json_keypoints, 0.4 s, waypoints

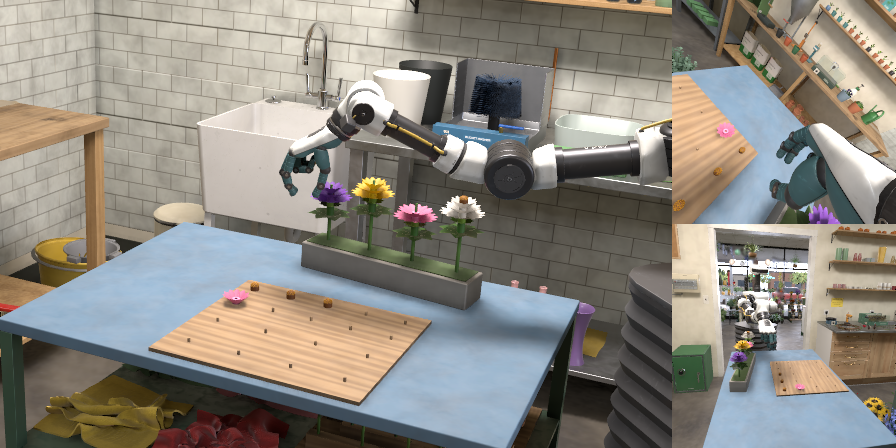R 656 -530 1120, 3 -2 -100, 89 -46 3, 31, tips 15 24 124, 24 69 125, 6 69 125, -10 40 66, -21 39 59. Base. Camera 1245 1325 1702, -32 -89 -32, -95 32 6
{"arm": {"points": [652.9, -528.3, 1239.8, 633.7, -519.0, 1119.0, 678.7, -542.0, 1120.6], "thumb": [15.0, 23.7, 124.1], "index": [23.9, 69.3, 125.2], "middle": [6.1, 69.4, 125.1], "ring": [-9.7, 40.1, 65.9], "little": [-21.4, 39.0, 59.2]}, "base": [0.0, 0.0, 0.000]}

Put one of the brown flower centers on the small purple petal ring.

{"arm": {"points": [637.7, -449.2, 1163.1, 622.1, -439.8, 1042.3, 661.6, -462.9, 1044.1], "thumb": [15.2, 29.1, 123.9], "index": [23.1, 67.7, 124.4], "middle": [6.1, 67.7, 124.3], "ring": [-9.7, 40.9, 64.2], "little": [-21.3, 39.8, 57.5]}, "base": [-0.2, 0.0, 0.000]}
